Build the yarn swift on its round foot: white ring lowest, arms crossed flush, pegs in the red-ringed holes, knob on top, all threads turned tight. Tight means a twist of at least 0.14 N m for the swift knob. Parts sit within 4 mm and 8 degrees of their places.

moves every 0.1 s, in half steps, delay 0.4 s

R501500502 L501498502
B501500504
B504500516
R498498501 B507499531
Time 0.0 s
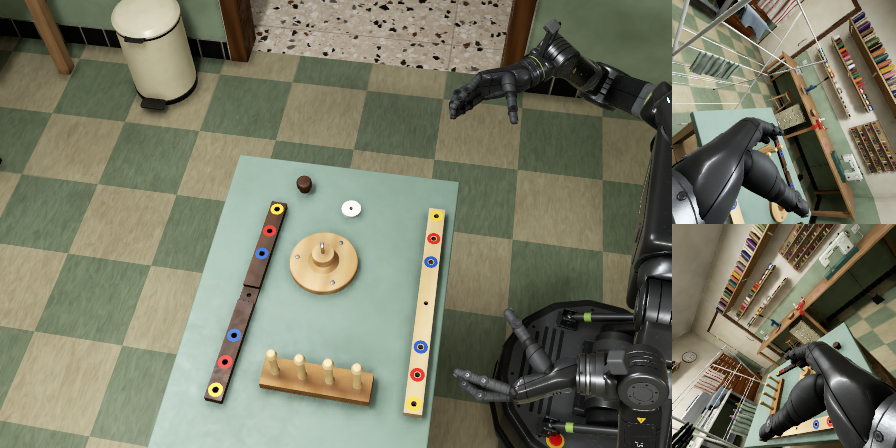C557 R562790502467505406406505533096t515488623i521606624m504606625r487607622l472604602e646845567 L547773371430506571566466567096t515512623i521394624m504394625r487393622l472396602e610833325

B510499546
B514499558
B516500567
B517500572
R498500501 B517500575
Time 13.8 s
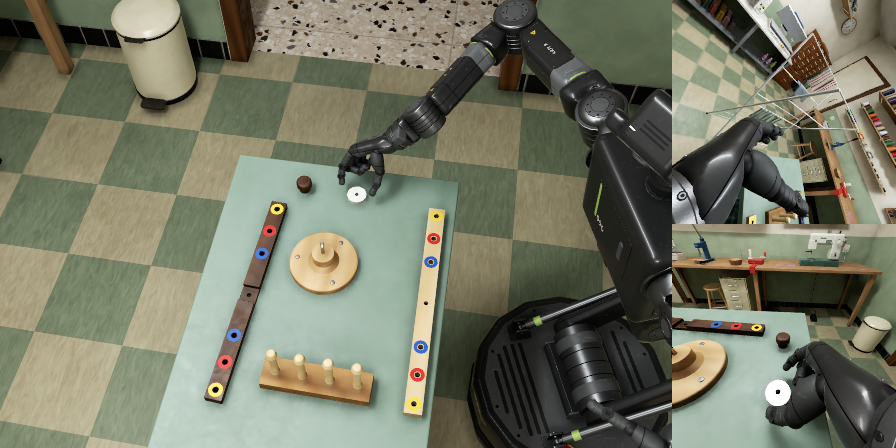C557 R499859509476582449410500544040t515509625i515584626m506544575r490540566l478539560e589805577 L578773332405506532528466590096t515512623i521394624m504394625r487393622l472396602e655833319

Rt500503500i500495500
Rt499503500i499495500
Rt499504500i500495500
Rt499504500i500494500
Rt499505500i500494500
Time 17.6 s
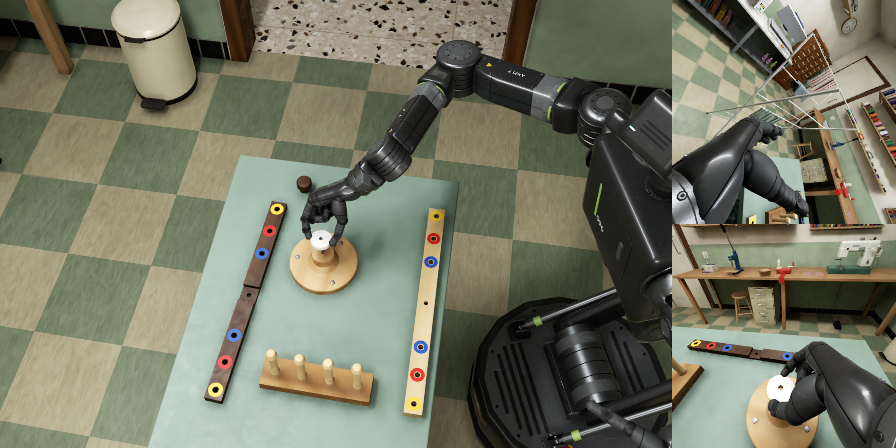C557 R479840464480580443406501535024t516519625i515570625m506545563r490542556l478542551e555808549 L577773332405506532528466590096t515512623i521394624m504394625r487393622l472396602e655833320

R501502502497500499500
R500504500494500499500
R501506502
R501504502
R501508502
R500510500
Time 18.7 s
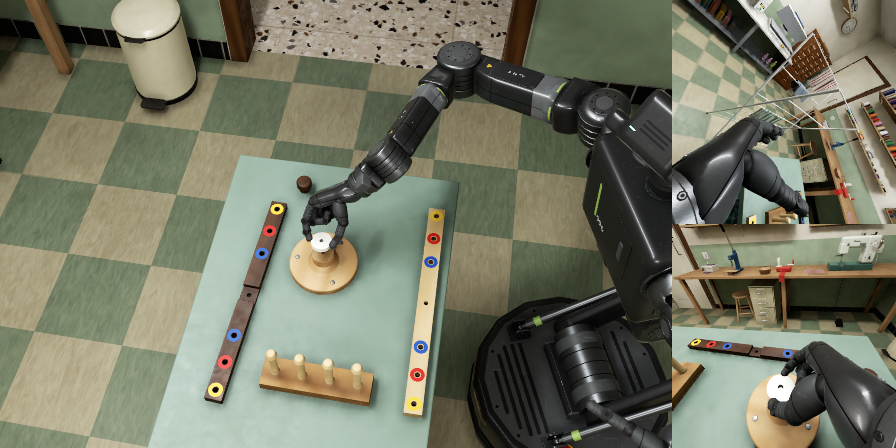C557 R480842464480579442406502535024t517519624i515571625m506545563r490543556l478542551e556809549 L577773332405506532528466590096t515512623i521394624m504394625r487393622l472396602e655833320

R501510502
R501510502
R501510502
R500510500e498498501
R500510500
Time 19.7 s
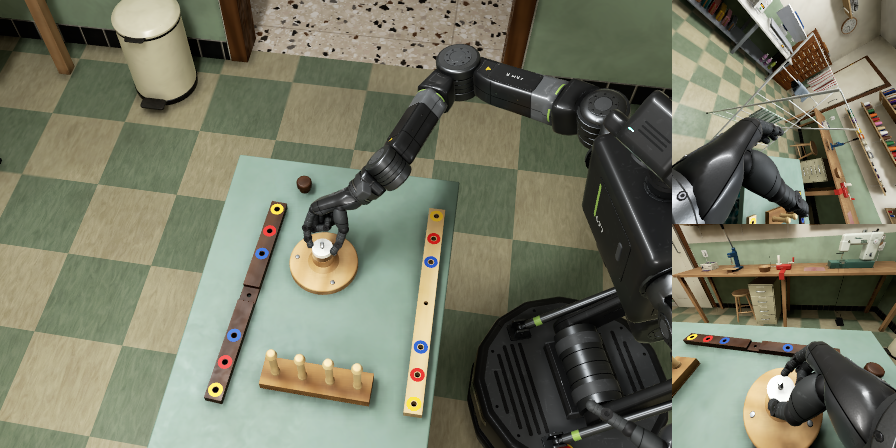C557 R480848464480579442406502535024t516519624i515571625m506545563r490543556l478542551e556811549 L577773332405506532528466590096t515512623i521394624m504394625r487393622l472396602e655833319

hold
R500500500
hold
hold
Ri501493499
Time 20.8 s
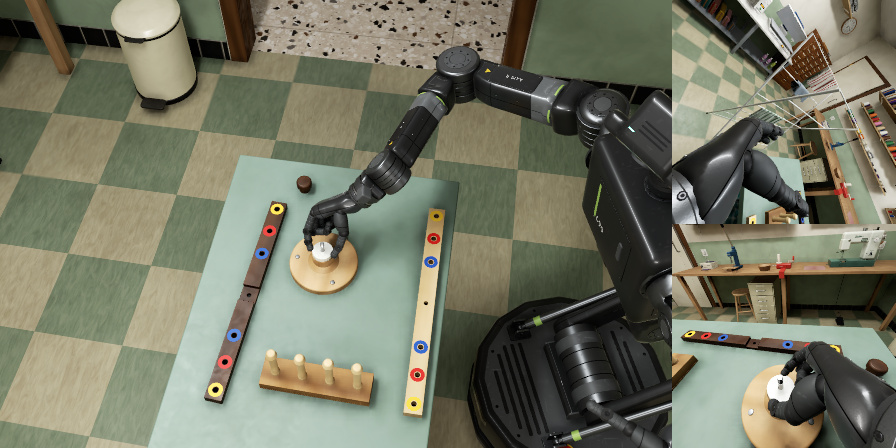C557 R480851463480579442406502535025t516518625i515573626m506543569r490543556l478542551e556813549 L577773332405506532528466590096t515512623i521394624m504394625r487393622l472396602e655833319

Rt500496499i502506498m499521499r500500502
Rm499510499r500500502l500500502
R501484502t500504501i500497500m499492500r500499504l500499503
R499458503t500511501i500490500
R486440500502500499500t500512501i500490500m500487500
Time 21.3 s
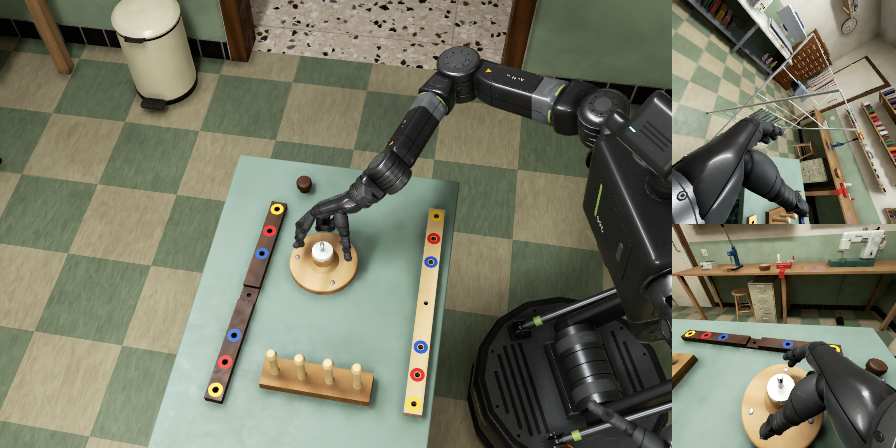C557 R480851463480579441406502534096t515489623i523603625m507599625r490541562l478540556e556813549 L577773332405506532528466590096t515512623i521394624m504394625r487393622l472396602e655833319

R462440495506498498500t500513500m500495500l501500501
R442458489512494496500t500505500m500495500
R426480485517492496500t500505500i500496500m500495500e461470440
R419500485519492496500t500508500i500491500m500491500e459478426
R419508485522492497500t500511500i500489500m500495500e460482418
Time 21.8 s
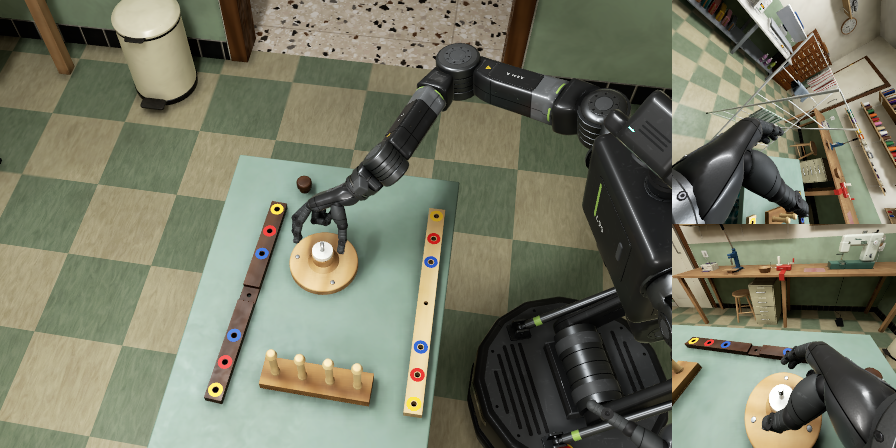C557 R478843463481579442406503534078t515499624i523592626m506593625r490540566l478539559e555810549 L577773332405506532528466590096t515512623i521394624m504394625r487393622l472396602e655833319

R419514485522492497500t500504500i500496500m500495500e462488410
R420516483522492497500t500504500i500496500m500495500e465490397
R427528483519494496500i500499500m500498500e474498392
R441542478513496498500t499500500m500499500e484508397
R460552481t500503500i500498500m500498500
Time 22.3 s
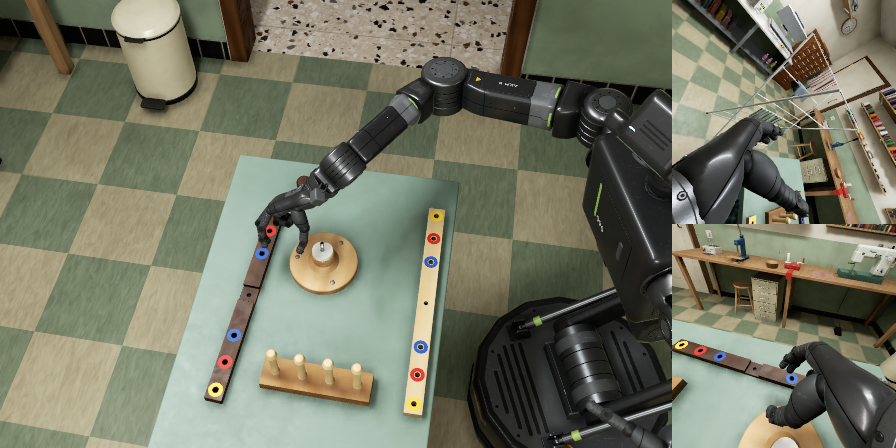C557 R458841460488588454404501527056t515512624i523582626m506584625r490540566l479539560e546804533 L577773332405506532528466590096t515512623i521394624m504394625r487393622l472396602e655833320

R479550483504500502500t500510499i500494499m500494499r500500498l500501498
R492538491t500502500i500499500m500499500r500500499l500501500
R499518496t500498500r500500501l500500501
R501504502r500500501l500499501
hold
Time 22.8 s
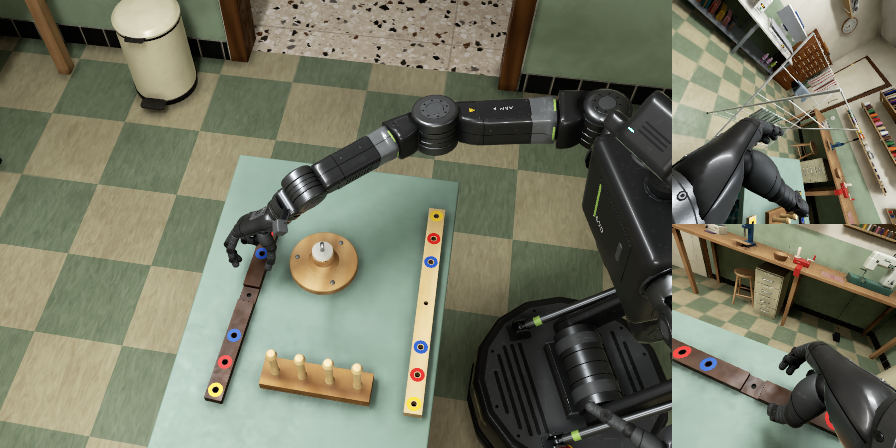C557 R443851455493593464403501523051t515514624i523580626m506580625r490540566l479539560e540804507 L577773331405506532528466590096t515512623i521394624m504394625r487393622l472396602e655833319

hold
R501512497
R500524493
R503528493500502500500
R502524496t500504500i500497500m500497500
R502520499t500506500i500495500m500495500
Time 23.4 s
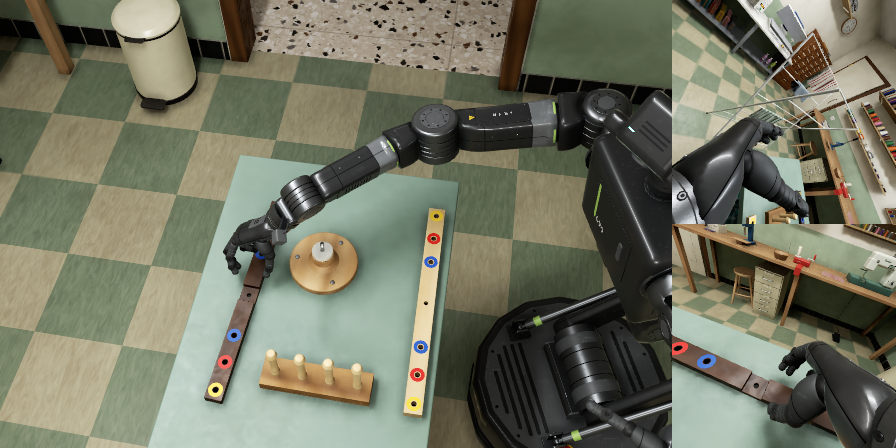C557 R442855454492593465403500523050t515514624i523579626m506579625r490540566l478539560e540807503 L577773332405506532528466590096t515512623i521394624m504394625r487393622l472396602e655833319

R501514502m500495500
R501506502t500504500i500495500m500495500
Rt500504500i500494500m500495500
Rt500504500i500494500m500495500
Rt500504500i500494500m500495500
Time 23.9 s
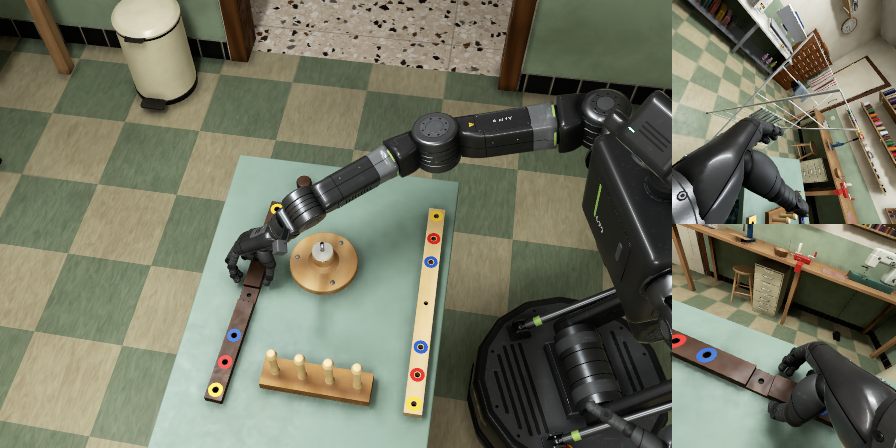C557 R442861452492593465403500524045t515517624i523577626m506577625r490540566l478539560e540810500 L577773332405506532528466590096t515512623i521394624m504394625r487393622l472396602e655833319

Rt500499500i500499500m500498500
Rt501516496i499491497m500493497r500500499l500501499
Rt503534488i498483494m499485494r500500497l501500497
Rt505545480i498477492m499480491l501501497
Rr500500497
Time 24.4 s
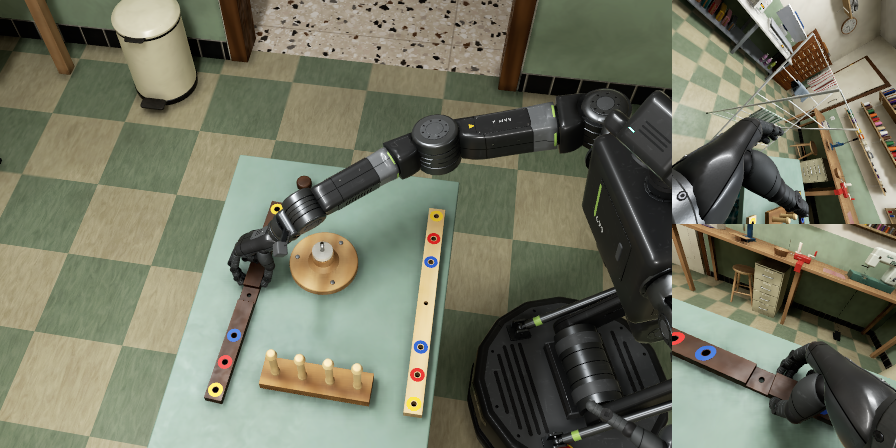C557 R442863452491593465403500524034t515521625i523570626m506570625r490540566l478539560e540811499 L577773332405506532528466590096t515512623i521394624m504394625r487393622l472396602e655833319

Rt505544480i497476492m499479491r500500497l501500498
Rt505543480l500500498
R502494503r500500497l500500498
hold
Rr500501497l500501498
hold
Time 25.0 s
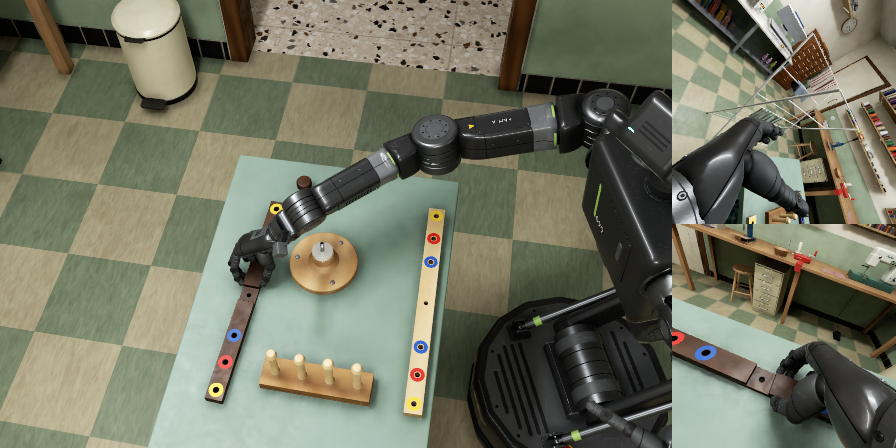C557 R442863452491593465403500524029t515524624i523569625m505569625r490540562l479539556e540811499 L577773332405506532528466590096t515512623i521394624m504394625r487393622l472396602e655833319

hold
R501478502r500501498l500501498
R501458502
R503432505498496501500
R507416507500492500500r499501499
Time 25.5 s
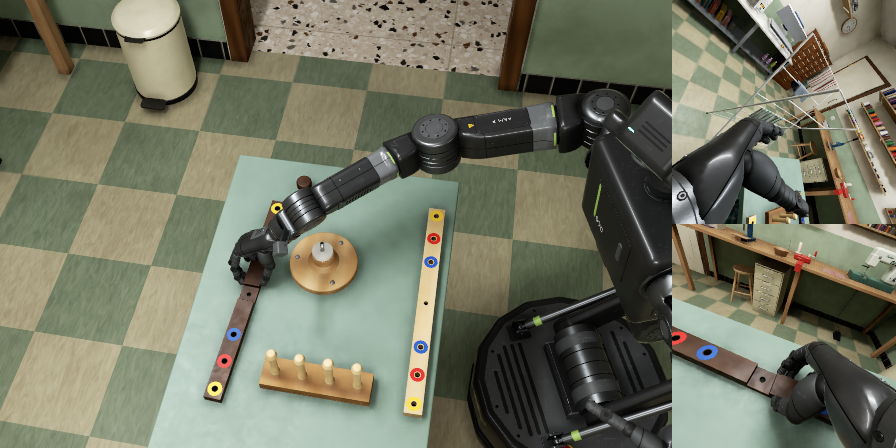C557 R442862452491593465403500524029t514524624i522569625m504569625r490541558l479541553e540811500 L577773332405506532528466590096t515512623i521394624m504394625r487393622l472396602e655833319

R507402507497482499500
R510402508497470499500e496454519
R514402510497464499500
R519404514497464499500
R534414520497464499500
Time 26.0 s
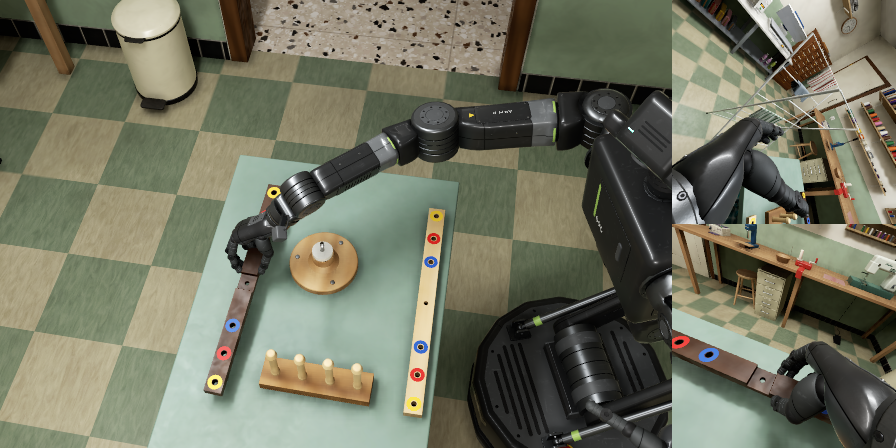C557 R443848452493593465402500520029t514525624i522569626m504569625r490542556l478541551e540805503 L577773332405506532528466590096t515512623i521394624m504394625r487393622l472396602e655833319

R549430532497464499500
R567458541497466499500
R579480547496464498500
R585498548496464498500e529524594
R581506546496464498500e530522582
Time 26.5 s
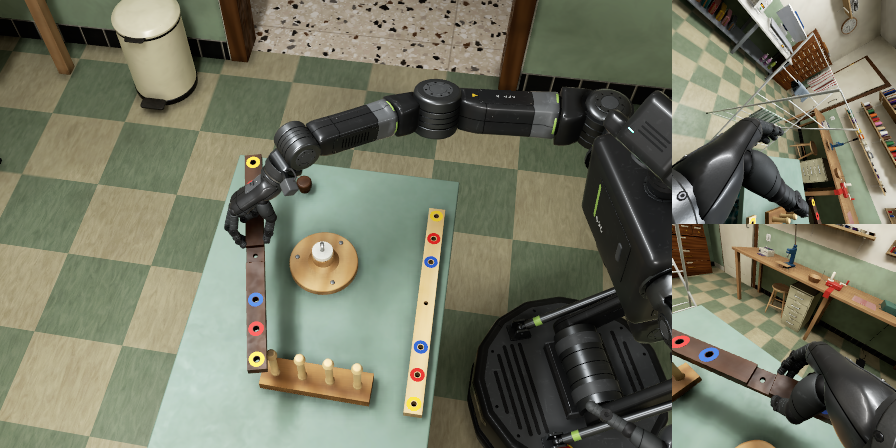C557 R449825455504593463401500489029t514525624i522569626m504569625r490542556l478542551e540795510 L577773331405506532528466590096t515512623i521394624m504394625r487393622l472396602e655833319

R571524539498466497500
R556546532498466497500
R534560518498474497500
R516562509499482498500
R505550504
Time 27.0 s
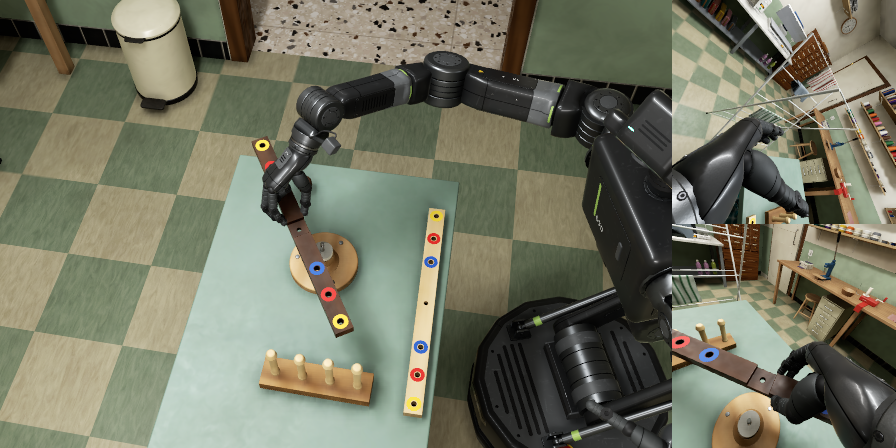C557 R469822467516592464409500458029t514525624i522569626m504569625r490542556l478542551e545799533 L577773332405506532528466590096t515512623i521394624m504394625r487393622l472396602e655833320

R503536501
R501518502t504543481i499475491m501479491r500501500
hold
R501498502497500499500
R503496501
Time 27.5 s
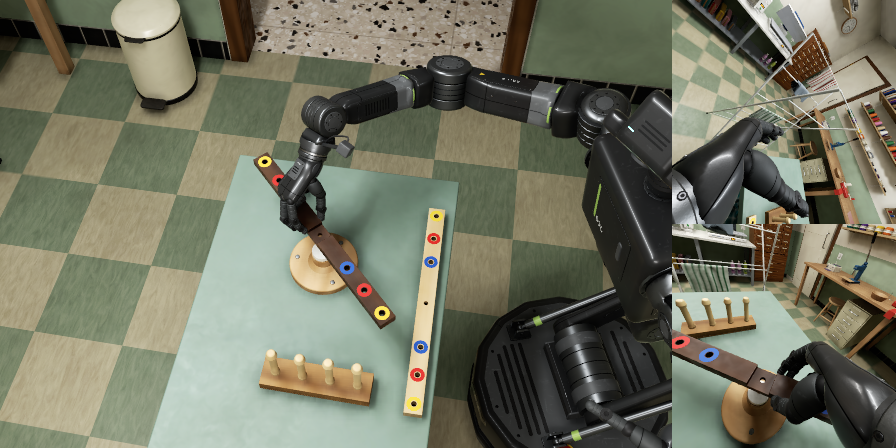C557 R475836470523592467417500444029t515525624i522569626m504569625r490542556l478542551e549808539 L577773332405506532528466590096t515512623i521394624m504394625r487393622l472396602e655833319

hold
R502496503t508543480i496478491
R505498504
R507502503501502502500
R504504502t509544480
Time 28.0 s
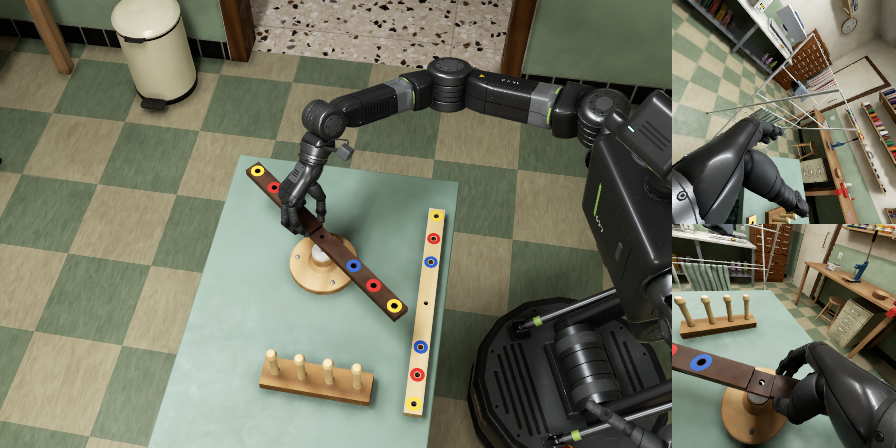C557 R475838470523591466417500444029t512524624i525567625m507569625r490543556l478542551e549809539 L577773332405506532528466590096t515512623i521394624m504394625r487393622l472396602e655833319

R504504502
R501504502
R501504502
R503502501
R504500499
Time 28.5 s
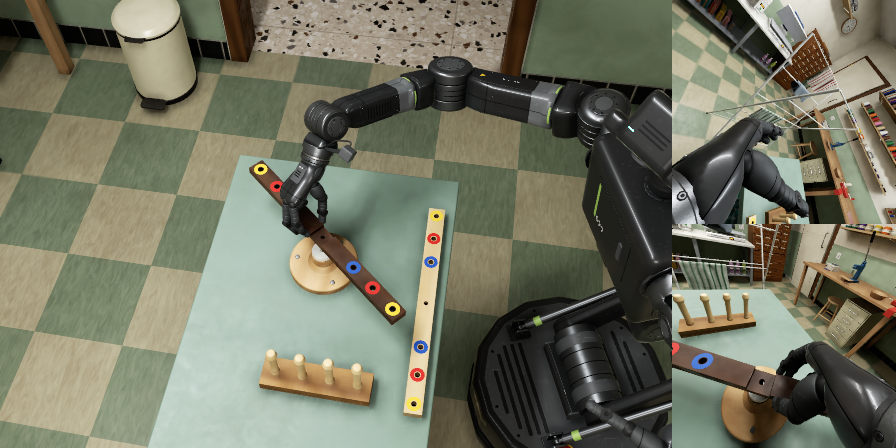C557 R475839470522592466417500444029t512524624i524567625m507569625r490543556l478542551e550810540 L577773332405506532528466590096t515512623i521394624m504394625r487393622l472396602e655833319

R504498502t509544479i497477491
R502498506
R498498504
R496500501
R500502500
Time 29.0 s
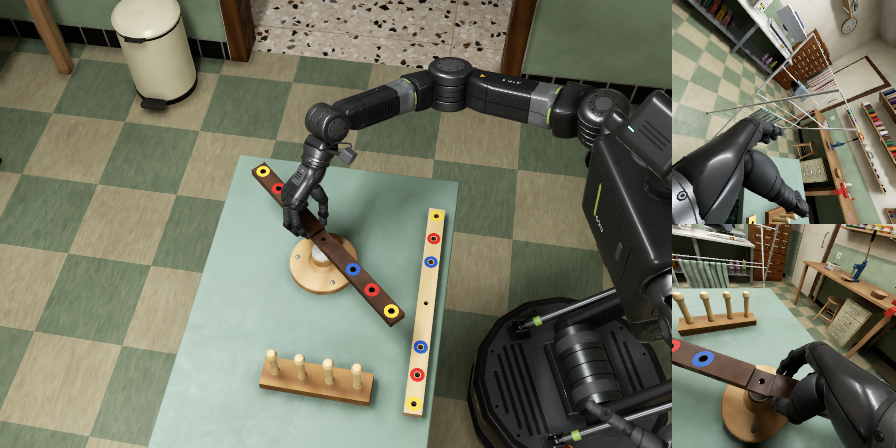C557 R476840470522592466417500444029t513524624i524568625m507569625r490543556l478542551e550810540 L577773332405506532528466590096t515512623i521394624m504394625r487393622l472396602e655833319

R503504501
R504506502
R503510501
R503514501
R504516499
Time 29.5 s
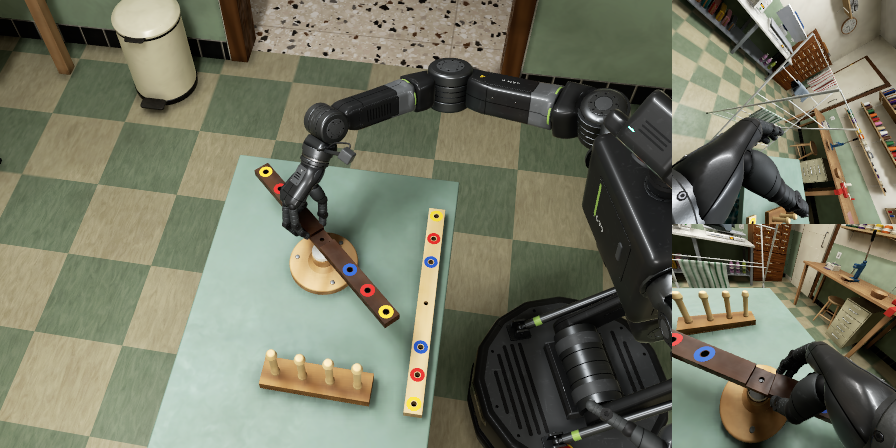C557 R475841470522592466417500444029t515524624i524568625m507569625r490543556l478542551e550811540 L577773332405506532528466590096t515512623i521394624m504394625r487393622l472396602e655833319

R503494501
hold
hold
hold
hold
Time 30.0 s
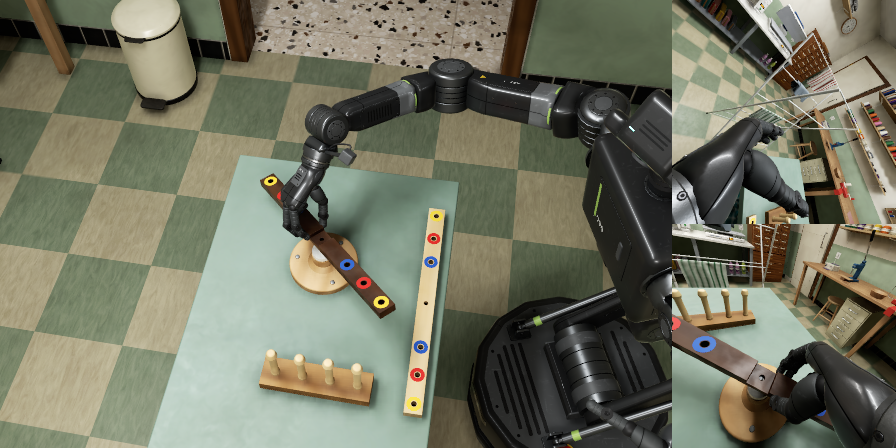C557 R475842471522591466417499445029t516524624i524568625m506569625r490543556l478542551e550812540 L577773332405506532528466590096t515512623i521394624m504394625r487393622l472396602e655833319

R501496502
R503494501
R503492501
R503490501
R501490502
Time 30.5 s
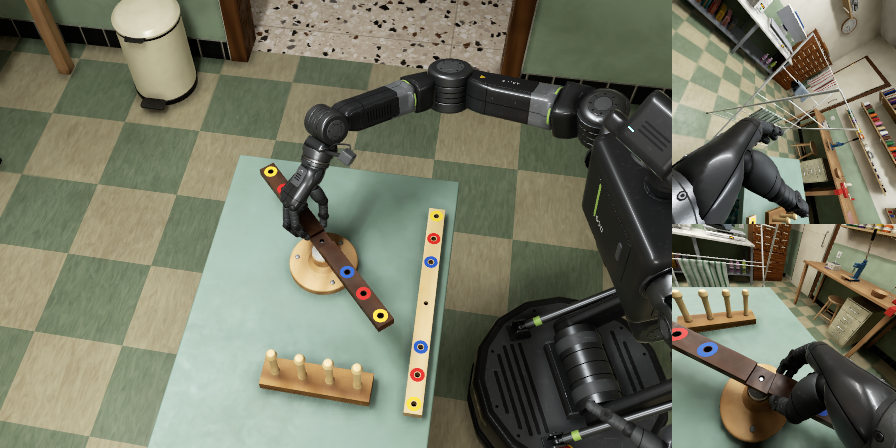C557 R475841470522592466417500444029t517524624i524569625m506568625r490543556l478542551e550811540 L577773332405506532528466590096t515512623i521394624m504394625r487393622l472396602e655833319

hold
R501494502
hold
hold
Rt504543480i496475491
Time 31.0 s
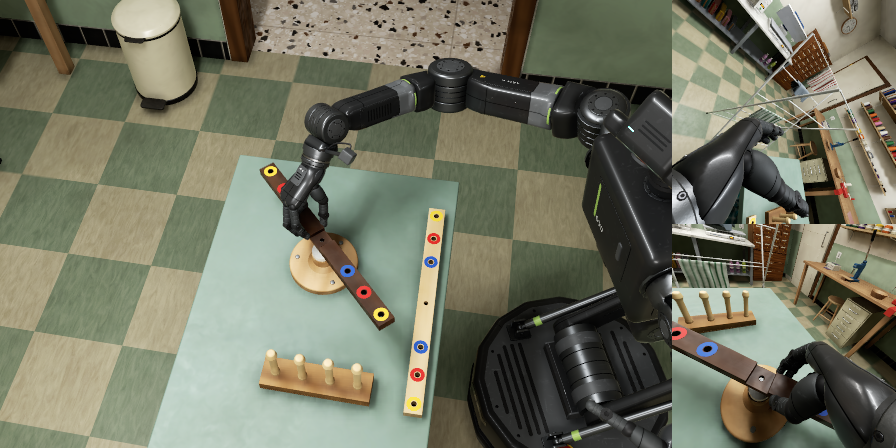C557 R475840470522592466417500444029t517524624i524569625m506568625r490543556l478542551e550811540 L577773332405506532528466590096t515512623i521394624m504394625r487393622l472396602e655833319

hold
hold
hold
R503498501
hold
